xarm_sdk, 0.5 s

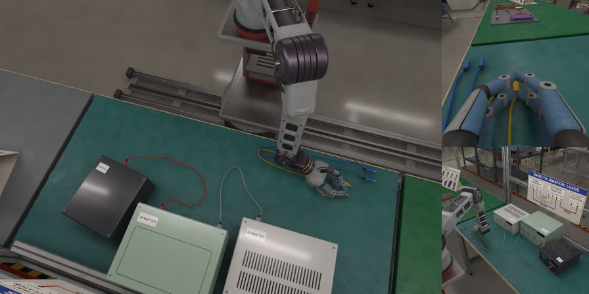R 663 451 28, 13 86 -49, 99 -15 0, 0, tips 18 -4 147, 18 6 148, -18 10 147, -18 -6 147. Base. Camera 1059 192 1092, -37 -17 -91, -31 95 -6
arm.set_servo_cartesian([663.0, 451.1, 27.8, 179.9, -60.8, 81.7])
arm.set_gripper_position(0)
arm.move_thumb(18.4, -3.8, 146.9)
arm.move_index(18.4, 5.7, 147.7)
arm.move_middle(-18.4, 9.8, 147.3)
arm.move_ring(-18.4, -6.0, 146.6)
base.move(0.0, 0.0, 0.0)

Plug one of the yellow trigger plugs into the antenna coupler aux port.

arm.set_servo_cartesian([666.8, 441.7, 53.8, 180.2, -60.7, 80.5])
arm.move_thumb(18.4, 31.4, 119.4)
arm.move_index(18.4, -43.1, 102.8)
arm.move_middle(-18.4, -39.9, 104.6)
arm.move_ring(-18.4, 40.9, 105.7)
base.move(0.0, 0.1, 0.0)
